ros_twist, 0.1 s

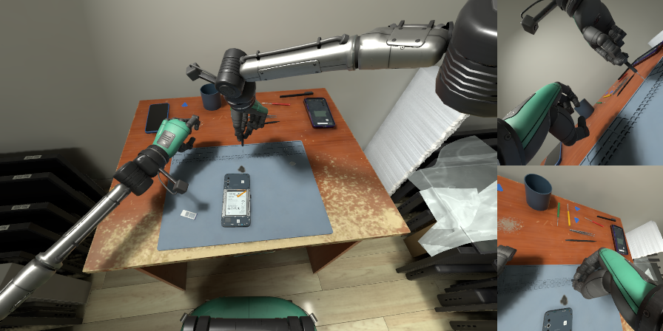R 563 20 850, -18 12 -98, 87 -44 -22, 0, tips 16 37 124, 21 49 122, 4 49 119, -9 33 67, -19 34 62. L 596 159 824, 73 -24 -63, -54 37 -76, 10, tips 17 -29 107, 18 -65 108, 7 -44 74, -10 -41 65, -21 -40 59. Base. Head 0 44. Camera 148 0 1258, 60 0 -80, 0 -100 0

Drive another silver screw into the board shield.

right_twist: {linear: {x: 0.000, y: 0.002, z: -0.025}, angular: {x: 0.00, y: 0.00, z: 0.00}}
right_gripper: {position: 0.000}
right_thumb: {thumb_x: 0.000, thumb_y: 0.000, thumb_z: 0.000}
right_index: {index_x: 0.000, index_y: 0.000, index_z: 0.000}
right_middle: {middle_x: 0.000, middle_y: 0.000, middle_z: 0.000}
right_ring: {ring_x: 0.000, ring_y: 0.000, ring_z: 0.000}
right_little: {little_x: 0.000, little_y: 0.000, little_z: 0.000}
left_twist: {linear: {x: 0.000, y: 0.000, z: 0.000}, angular: {x: 0.00, y: 0.00, z: 0.00}}
left_gripper: {position: 0.010}
left_thumb: {thumb_x: 0.000, thumb_y: 0.000, thumb_z: 0.000}
left_index: {index_x: 0.000, index_y: 0.000, index_z: 0.000}
left_middle: {middle_x: 0.000, middle_y: 0.000, middle_z: 0.000}
left_ring: {ring_x: 0.000, ring_y: 0.000, ring_z: 0.000}
left_little: {little_x: 0.000, little_y: 0.000, little_z: 0.000}
cmd_vel: {linear: {x: 0.000, y: 0.000}, angular: {z: 0.00}}
head: {pan: 0.00, tilt: 0.00}
